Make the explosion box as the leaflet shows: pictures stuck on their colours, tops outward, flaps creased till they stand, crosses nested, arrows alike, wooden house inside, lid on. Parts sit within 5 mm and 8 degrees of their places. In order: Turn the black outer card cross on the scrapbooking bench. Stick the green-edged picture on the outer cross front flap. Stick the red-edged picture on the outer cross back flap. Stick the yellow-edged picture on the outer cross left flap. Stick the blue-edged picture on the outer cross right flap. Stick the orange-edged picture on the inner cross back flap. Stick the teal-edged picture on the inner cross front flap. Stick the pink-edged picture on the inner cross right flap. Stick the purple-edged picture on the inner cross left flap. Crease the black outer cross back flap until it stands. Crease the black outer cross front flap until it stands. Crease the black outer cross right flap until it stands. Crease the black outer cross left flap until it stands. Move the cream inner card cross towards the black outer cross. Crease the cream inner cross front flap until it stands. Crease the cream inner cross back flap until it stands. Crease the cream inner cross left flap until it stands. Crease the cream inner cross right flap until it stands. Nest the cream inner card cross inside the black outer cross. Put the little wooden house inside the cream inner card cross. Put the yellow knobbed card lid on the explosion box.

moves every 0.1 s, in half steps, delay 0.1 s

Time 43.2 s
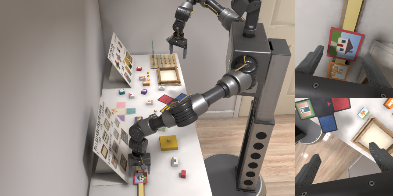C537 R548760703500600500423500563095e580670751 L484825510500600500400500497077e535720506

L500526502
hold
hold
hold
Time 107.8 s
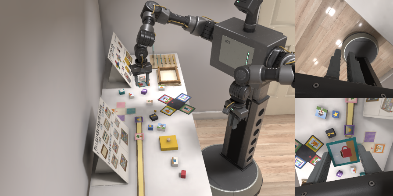C537 R488759621500600500404499471054e502673678 L597759525499600500454500589013e647669497

L489500505 B533498444
R496504507 B534498440
R500500504500502500500 B532498442
B527499454
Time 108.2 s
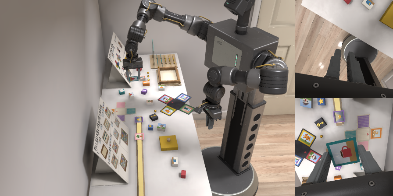C537 R476760636500600500401500484054e498673693 L570760527500600500467500594013e612669492

R505496498 B518499471
L510498498 B507500488
R509494495
hold
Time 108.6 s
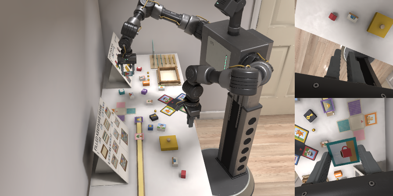C537 R467760651500600500400500497054e497673703 L547760531500600500479500598013e590669491

L504498500
R496502500500498500500
hold
hold
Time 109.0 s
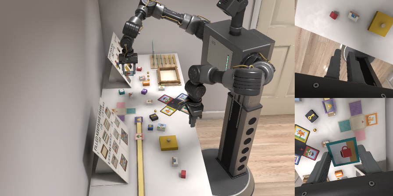C537 R468759651500600500400500496054e497673702 L549759531500600500479500598013e591669491

hold
hold
hold
R498504499
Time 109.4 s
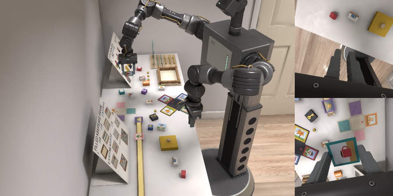C537 R468759651500600500400500496054e497673702 L549759531500600500479500598013e591669491

R497522501
R499542502
R499568502
R499588502
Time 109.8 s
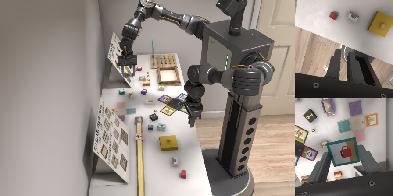C537 R468764651500600500400500496054e496676702 L549760531500600500479500598013e591669491

R499606502
R497618501e482568486
R497624501e483574482
R499620502e487572479
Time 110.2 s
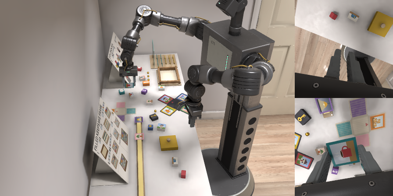C537 R467781651500600500400500496054e492688700 L549760531500600500479500598013e591669491

R499606502e491568485
R499588502
R499566502
R500546500500500500500
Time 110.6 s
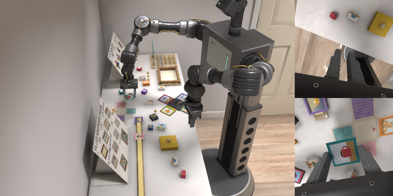C537 R467807651500600500400500496054e490703696 L549760531500600500479500598013e591670491

R500522500
hold
hold
hold
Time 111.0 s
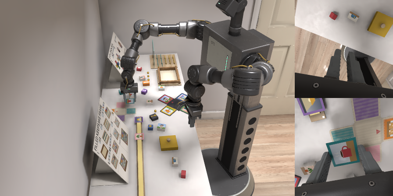C537 R467814651500600500400500496054e490707695 L549760531500600500479500598013e591669491

hold
R499518502
R499538502500502500500
R500554500
R500560500
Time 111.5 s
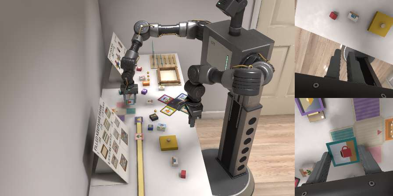C537 R467817652500600500400500497054e490710694 L549760531500600500479500598013e591670491

R500560500e505554493
R502556501e508548497
R501544503
R500534500499500502507
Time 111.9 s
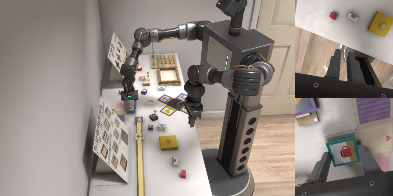C537 R467829652500600500400500497054e491720692 L549760531500600500479500598013e591669491

R500520500
hold
hold
hold
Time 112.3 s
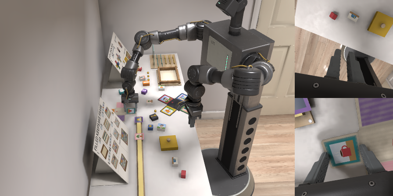C537 R467834652500600500400500497061e491724691 L549760531500600500479500598013e591669491

R500492500
R500486500500500500460
R500488500500500500460
R500494500500500500460
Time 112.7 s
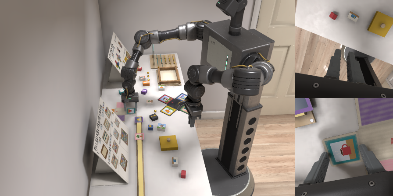C537 R467832652500600500400500497061e491723692 L549760531500600500479500598013e591669491

hold
R500500500500500500468
hold
hold
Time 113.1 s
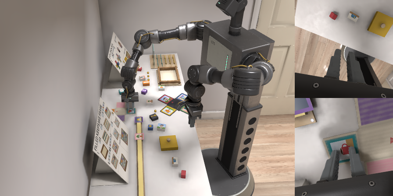C537 R467832652500600500400500497017e491722692 L549760531500600500479500598013e591669491

hold
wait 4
R500506500
R500512500
R500512500
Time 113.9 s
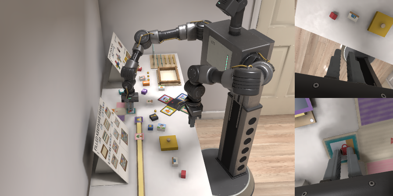C537 R467833652500600500400500497013e491723692 L549760531500600500479500598013e591669491

R500510500
hold
hold
hold
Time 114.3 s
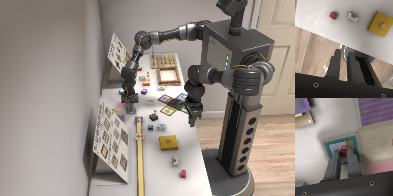C537 R467834652499600500400499497013e491724691 L549759531500600500479500598013e591669491

R502480501
R503452499
R500416494500494500500
R503400486500480500540e495426513
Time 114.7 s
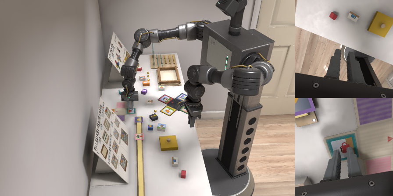C537 R467830652500600500400500497013e491721693 L549760531500600500479500598013e591669491

R508418464500450500540e492434482
R514456445501424498540e494458452
R516482431501410498535e496476436
R513494432501406498500e500494437
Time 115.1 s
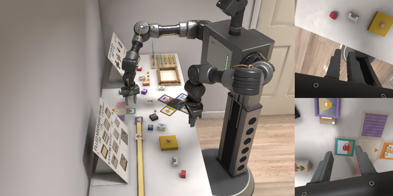C537 R469814643500600500409500458050e490708690 L549759531500600500479500598013e591669491

R515500433500406500500
R517500433500406500500
R517500433500408500500e505502435
R515498433500408500500e508504438
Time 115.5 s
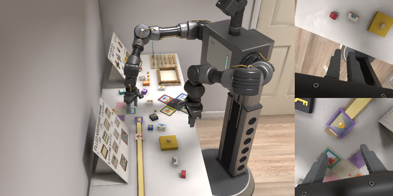C537 R472813629500600500456500410064e490707677 L549760531500600500479500598013e591669491

R516500431500406500500e510502435
R516500431500406500500e512502434
R515500433500406500500e517508438
R517500433498406499500e515510441
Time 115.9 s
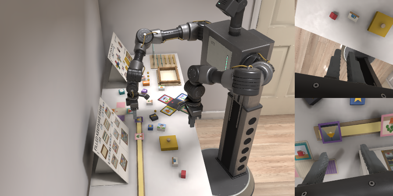C537 R475813615500600501522501402064e492707663 L549760531500600500479500598013e591669491

R517500433498406499500e520508441
R514500434500406500500e524512441
R513498432499408502500e525510439
R515500433500408500500e527512440
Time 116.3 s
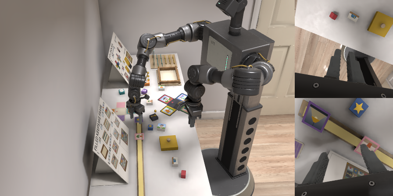C537 R478813601500600500578500438064e497710651 L549760531500600500479500598013e591669491

R514500441500416500500e529510445 Le500500500
R512498449500428500500e528510449
R510498461497444501500e519508465
R509504473500460500500e519510475
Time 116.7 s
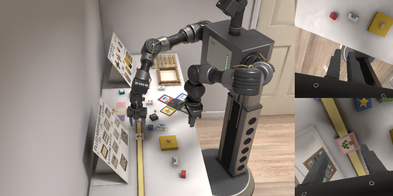C537 R481813589500600501599500490064e503711639 L549759531500600500479500598013e591669491

R502498486500480500500
hold
hold
hold
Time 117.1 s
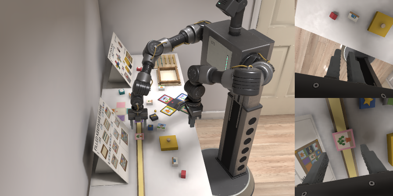C537 R482813586500600501600500503064e505713635 L549760531500600500479500598013e591669491

R500524500
R502548501e510550497
R503566499498498499500
R501566498
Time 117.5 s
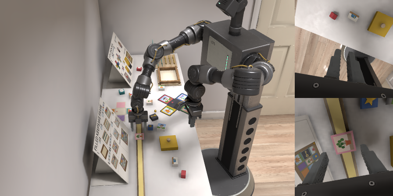C537 R482820586500600500600500503064e506718634 L549760531500600500479500598013e591669491

R502558501e521558487
R502546501e519546491
R500526500e513524495
hold
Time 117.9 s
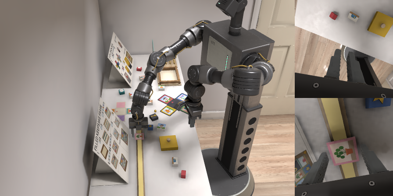C537 R482831586501600500600499504064e510729632 L549760531500600500479500598013e591669491

hold
hold
R500498500499500502488
hold
hold
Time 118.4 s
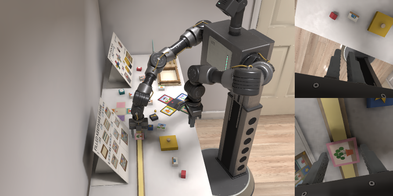C537 R482831586500600499600500504063e510730632 L549760531500600500479500598013e591669491

hold
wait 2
R500476500
R498450504501502498500
R492420518500510500500
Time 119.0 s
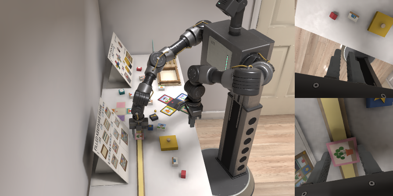C537 R482830586500600499600500504054e509728633 L549760531500600500479500598013e591669491

R484412543500522500500
R469430580500542500500
R456462612501560498500
R449480630501570498500
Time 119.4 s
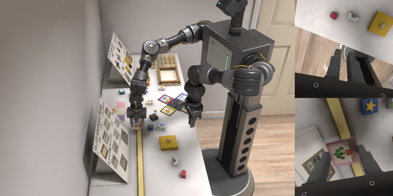C537 R479814594499600500599501488054e499716645 L549760531500600500479500598013e591669491

R448488632501572498500
R448490632501572498500
R449490630500570500500
R451490629500570500500
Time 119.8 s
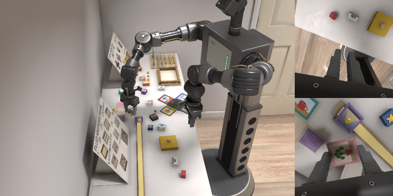C537 R467811621500600500580500440054e491715671 L549760531500600500479500598013e591669491

R450490631500572500500
R448490632500572500500
R449490630500568500500
R452498617500564500500
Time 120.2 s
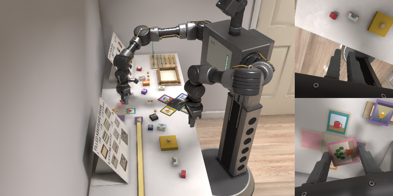C537 R457808648500600500541500409054e490715693 L549760531500600500479500598013e591669491

R461508601501554498500
R477524560502532501500
R489534528502514501500
R497526503
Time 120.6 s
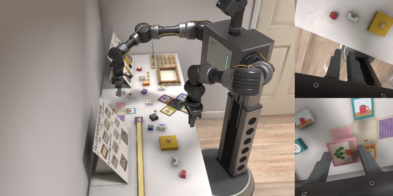C537 R449810669500600500504500400054e492717704 L549759531500600500479500598013e591669491

hold
hold
hold
hold
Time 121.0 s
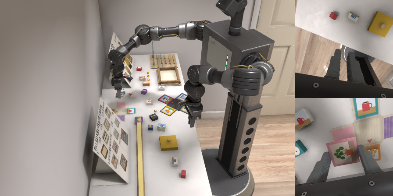C537 R448813669500600500503500400054e492719703 L549760531500600500479500598013e591669491

R502518501
R501538498
R501554498
R501560498500498500500
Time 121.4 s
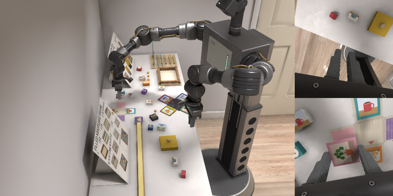C537 R449817669500600500503500400054e492721702 L549760531500600500479500598013e591669491

R502560501
R502554501
R500544500
R500534500500500500507
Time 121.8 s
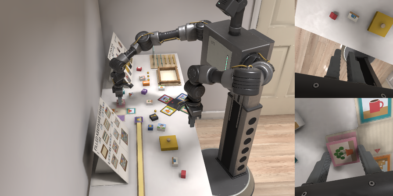C537 R449829669500600500504500400054e493729698 L549760531500600500479500598013e591669491

R500520500
hold
R500500500
hold
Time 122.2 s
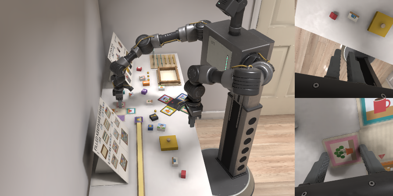C537 R449834669500600500504500400061e493732695 L549760531500600500479500598013e591669491

R500492500
R500486500500500500460
R500486500500500500460
R500494500500500500460
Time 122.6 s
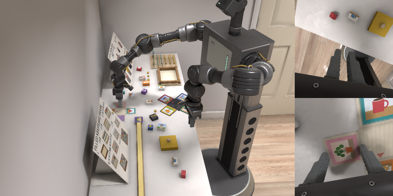C537 R449832669500600500504500400061e493731696 L549760531500600500479500598013e591669491

R500498500500500500460
R500500500500500500469
hold
hold
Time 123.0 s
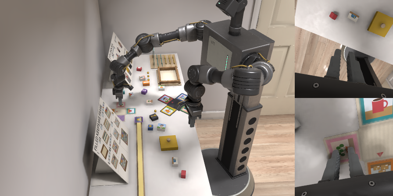C537 R448832669500600500504500400013e493731696 L549760531500600500479500598013e591669491

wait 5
R500506500
R500512500
R503514499
R500510500
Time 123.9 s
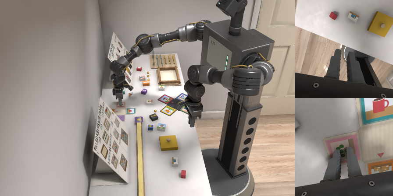C537 R448833669500600500504500400013e493732696 L549760531500600500479500598013e591669491

hold
hold
hold
R502482501
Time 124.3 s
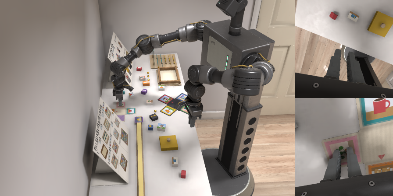C537 R449834669500600500504500400013e493733695 L549760531500600500479500598013e591669491

R502458501
R501426498500504500500e493446532
R507410488498512499540e493438532
R528418464500538500540
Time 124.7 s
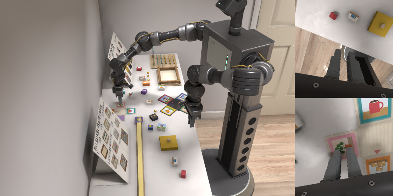C537 R449829669500600500504500400013e492727699 L549760531500600500479500598013e591669491

R547442437500564500540
R556470421501580498540
R558490416501584498536e496502468
R561500415501586498500e494500456
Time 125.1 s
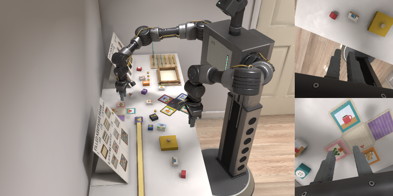C537 R457813658500600500464500407043e492722702 L549759531500600500479500598013e591669491

R560500417500588500500e495496455
R562500417500586500500e495492448
R562500417500584500500e497492445
R554500427498578499500e498496447
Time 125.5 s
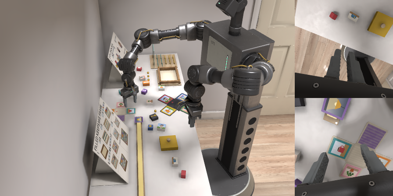C537 R468813643500600500421500438064e491721692 L549760531500600500479500598013e591669491

R546500437498566499500e499494450
R532500453500548500500e500492457
R523500471501534498500e501498470
R512500486501518498500
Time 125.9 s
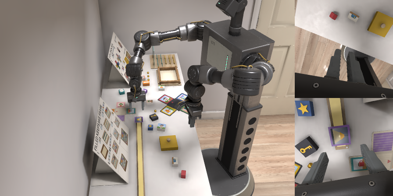C537 R479813627499600500401499489064e490720681 L549760531500600500479500598013e591669491

hold
R500500500
hold
hold
R500522500
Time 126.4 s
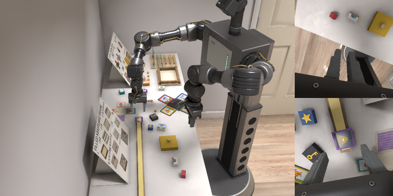C537 R481813625500600500400500497064e491720679 L549760531500600500479500598013e591669491

R498546499497500501500
R501564498
R499566497
R501560498
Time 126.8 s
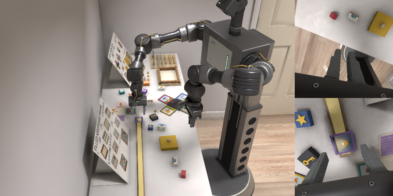C537 R480821625500600499400500497064e492725678 L549760531500600500479500598013e591669491

R500544500
R500526500
hold
hold
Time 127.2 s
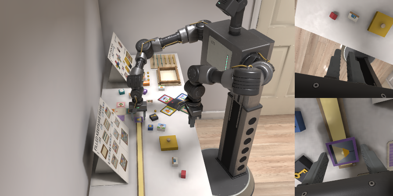C537 R480831625500600499400500497064e493731676 L549760531500600500479500598013e591669491

hold
R500498500500500500488
hold
hold
hold
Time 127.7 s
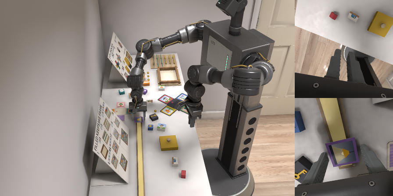C537 R480831625500600499400500497056e493731676 L549760531500600500479500598013e591669491

hold
hold
hold
hold
R502476501
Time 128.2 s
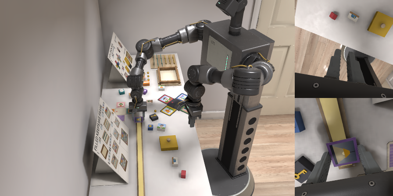C537 R480831625500600499400500497054e493731676 L549760531500600500479500598013e591669491

R499448502500496500500
R488420504500482500500e485440511
R475412507500464500500
R459436511500438500500
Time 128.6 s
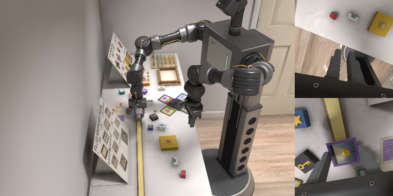C537 R479822625500600499400500492054e492725678 L549760531500600500479500598013e591669491

R444470516501418498500
R436494519501406498500
R434500518500404500500
R435500516499404502500e500478474
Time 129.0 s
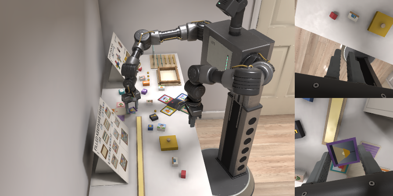C537 R469813628501600499419500442054e490716678 L549759531500600500479500598013e591669491

R439500518499406502500e501476470
R441498517499412502500e503486471
R448498515500422500500e504506474
R461498510500442500500
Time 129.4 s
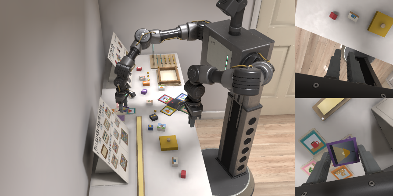C537 R456813632501600499472500404054e491712672 L549760531500600500479500598013e591669491

R473500508500460500500
R486500503501478503500
hold
hold
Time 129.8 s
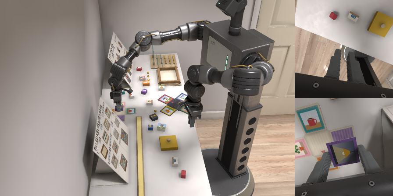C537 R450813633501600500504500400054e491713668 L549760531500600500479500598013e591669491

hold
hold
R499518502
R499538502498502499500
